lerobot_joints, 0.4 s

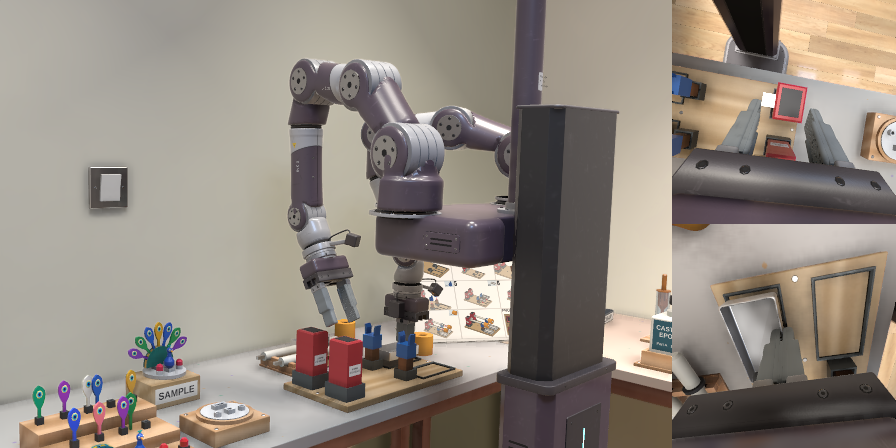R joints -23 70 13 118 -1 -22 -67, 289 -92 51, 0 1 -100, -100 -1 0, 1. L joints -5 40 32 110 5 27 0, 240 164 169, -49 0 -87, 0 100 0, 53. Torso joints 857. Base. Camera -815 1225 509, 71 -70 -10, -70 -71 2
{"right_j1.pos": -22.6, "right_j2.pos": 70.1, "right_j3.pos": 12.9, "right_j4.pos": 118.4, "right_j5.pos": -1.0, "right_j6.pos": -22.0, "right_j7.pos": -67.2, "right_grip.pos": 2, "left_j1.pos": -5.0, "left_j2.pos": 40.4, "left_j3.pos": 31.8, "left_j4.pos": 110.1, "left_j5.pos": 5.5, "left_j6.pos": 26.8, "left_j7.pos": -0.4, "left_grip.pos": 56, "t1.pos": 857.0, "forward.pos": 0.0, "left.pos": 0.0, "turn_left.pos": 0.0}

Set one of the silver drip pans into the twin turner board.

{"right_j1.pos": -22.7, "right_j2.pos": 72.1, "right_j3.pos": 13.0, "right_j4.pos": 116.4, "right_j5.pos": -1.0, "right_j6.pos": -22.0, "right_j7.pos": -66.5, "right_grip.pos": 0, "left_j1.pos": -5.0, "left_j2.pos": 40.4, "left_j3.pos": 31.8, "left_j4.pos": 110.1, "left_j5.pos": 5.5, "left_j6.pos": 26.8, "left_j7.pos": -0.4, "left_grip.pos": 56, "t1.pos": 857.0, "forward.pos": 0.1, "left.pos": 0.1, "turn_left.pos": 0.0}
